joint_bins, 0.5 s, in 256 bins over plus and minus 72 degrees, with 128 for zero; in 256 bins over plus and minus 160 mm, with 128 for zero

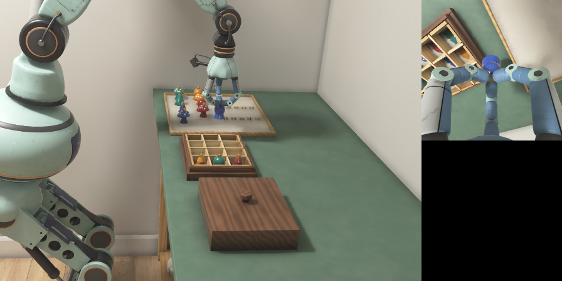R joints 0 21 106 1 42 -31, 454 -1 115, 0 1 -100, 87 50 0, 7, tips 0 -12 132, 10 5 132, -10 5 132. Torso joints 204. Base. Camera 186 -1569 660, 14 91 -38, 99 -13 7

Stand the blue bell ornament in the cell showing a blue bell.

151 135 116 134 134 101 0 128 128 128 128 128 128 128 128 128 128 128 128 128
